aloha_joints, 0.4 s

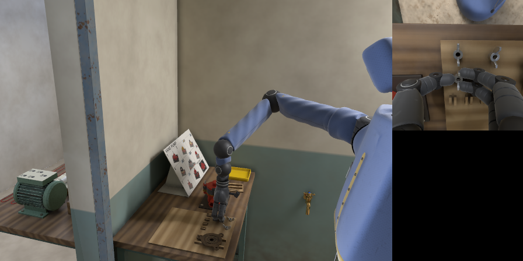R joints 96 44 -118 114 -64 -5 66, 659 -231 12, 0 5 -100, -3 100 5, 7, tips 0 -17 158, 15 13 160, -15 13 160. Torso joints 735. Base. Camera 295 1045 882, 35 -89 -30, -93 -37 1
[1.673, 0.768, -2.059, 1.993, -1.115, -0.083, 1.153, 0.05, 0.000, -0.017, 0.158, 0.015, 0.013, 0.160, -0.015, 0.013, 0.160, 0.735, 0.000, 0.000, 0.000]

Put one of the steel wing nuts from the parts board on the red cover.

[1.700, 0.769, -2.066, 2.006, -1.119, -0.067, 1.164, 0.00, 0.000, -0.014, 0.156, 0.015, 0.010, 0.159, -0.015, 0.011, 0.159, 0.732, 0.000, 0.000, 0.000]
